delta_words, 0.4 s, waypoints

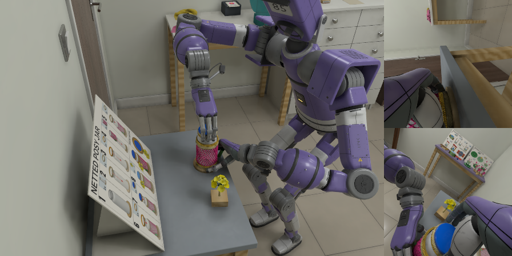R 51 655 855, 0 100 -1, 19 -1 -98, 72, tips 15 3 124, 21 90 125, 4 90 125, -13 91 122. L 54 799 855, -84 53 -10, 17 8 -98, 72, tips 4 -4 123, 14 -91 124, 3 -90 125, -12 -89 122. Camera 1588, 0 60 80, 100 0 0

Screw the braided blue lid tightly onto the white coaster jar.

R left 2 down 2 near 1 tipaway 0 close 17t500511500i500489500m500489500r500489500 L left 1 down 19 near 1 tipnear 1 tipright 2 close 15t511497501i507503502m502502500r500500500
